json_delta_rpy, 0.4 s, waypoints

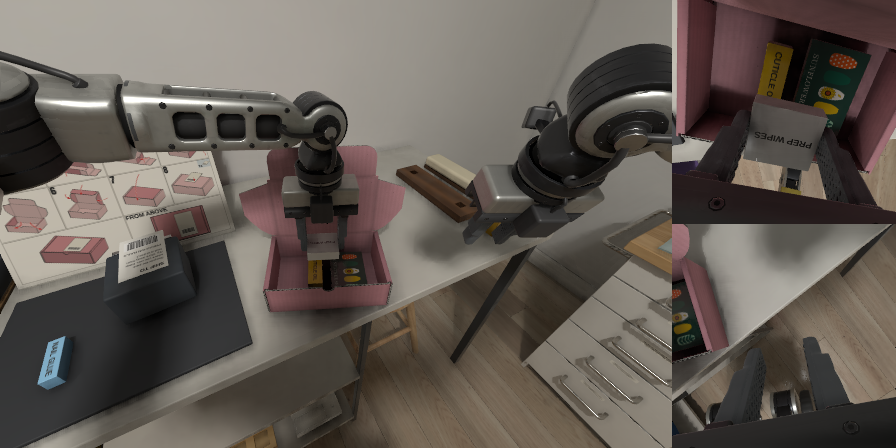R 404 -215 972, 35 0 -94, 0 -100 0, 32. L 466 21 901, -1 0 -100, 7 -100 0, 53. Base. Head 0 40. Camera 125 0 1225, 77 -1 -64, -1 -100 0

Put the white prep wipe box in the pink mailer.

{"right": {"position": {"x": 0.0, "y": -0.2, "z": -0.4}, "rotation": {"roll": 0.0, "pitch": 0.1, "yaw": 0.0}}, "left": {"position": {"x": 21.1, "y": -46.5, "z": -14.4}, "rotation": {"roll": -0.3, "pitch": -0.5, "yaw": -0.3}, "grip": 0.38}}
